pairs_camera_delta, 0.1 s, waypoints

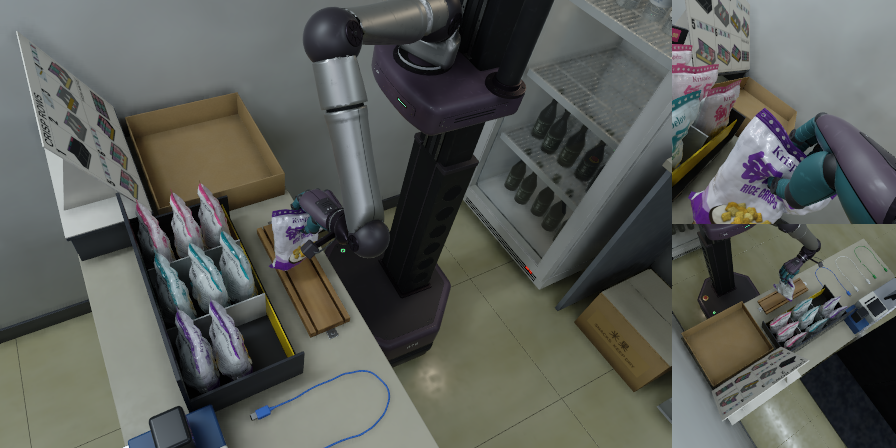R -79 -8 1134, -37 30 88, -45 -89 12, 15, tips 16 28 124, 21 58 126, 4 58 124, -13 54 122, -28 56 110. Base. Camera 1896, 8 -63 -77

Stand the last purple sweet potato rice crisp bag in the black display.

position x=-1 y=-2 z=-4 rotation rx=+0.6 ry=+0.2 rz=-1.0 grip=-15 thumb thumb_x=+0 thumb_y=+8 thumb_z=-2 index index_x=+0 index_y=-3 index_z=-2 middle middle_x=+0 middle_y=+0 middle_z=+0 ring ring_x=+0 ring_y=-1 ring_z=-1 little little_x=+0 little_y=+0 little_z=+0 | base forward=+0 left=+0 turn_left=+0.0
